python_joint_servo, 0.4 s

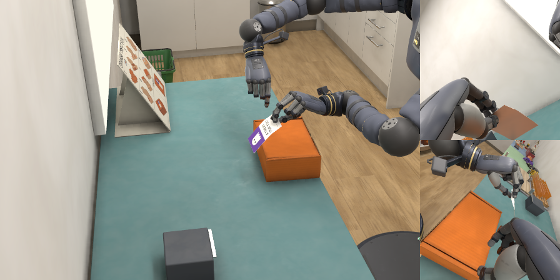R joints 80 34 -86 75 115 -66 -55, 566 -98 159, -8 -1 -100, 0 100 -1, 23, tips 15 20 125, 15 73 125, 6 44 74, -10 40 66, -22 39 59. L joints 58 28 -96 112 -38 -102 97, 566 96 191, 82 19 -53, -52 -12 -85, 0, tips 15 -39 124, 23 -50 125, 6 -51 125, -10 -43 56, -22 -42 51. Torso joints 745. Base. Camera 842 1507 952, -5 -87 -50, -100 8 -4
right.servo_j([1.397, 0.588, -1.507, 1.315, 2.001, -1.156, -0.959])
right.gripper.move(0.023)
right.move_thumb(0.015, 0.020, 0.125)
right.move_index(0.015, 0.073, 0.125)
right.move_middle(0.006, 0.044, 0.074)
right.move_ring(-0.010, 0.040, 0.066)
right.move_little(-0.022, 0.039, 0.059)
left.servo_j([1.005, 0.497, -1.684, 1.962, -0.670, -1.778, 1.701])
left.gripper.move(0.000)
left.move_thumb(0.015, -0.039, 0.124)
left.move_index(0.023, -0.050, 0.125)
left.move_middle(0.006, -0.051, 0.125)
left.move_ring(-0.010, -0.043, 0.056)
left.move_little(-0.022, -0.042, 0.051)
torso.move(0.745)
base.move(0.000, 0.000, 0.000)

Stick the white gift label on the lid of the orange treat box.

right.servo_j([1.396, 0.588, -1.507, 1.314, 2.002, -1.155, -0.960])
right.gripper.move(0.022)
right.move_thumb(0.015, 0.021, 0.125)
right.move_little(-0.021, 0.039, 0.059)
left.servo_j([0.762, 0.279, -1.526, 1.933, -0.891, -1.817, 1.464])
left.move_thumb(0.016, -0.044, 0.122)
left.move_index(0.023, -0.048, 0.124)
left.move_middle(0.006, -0.048, 0.123)
left.move_little(-0.021, -0.042, 0.051)
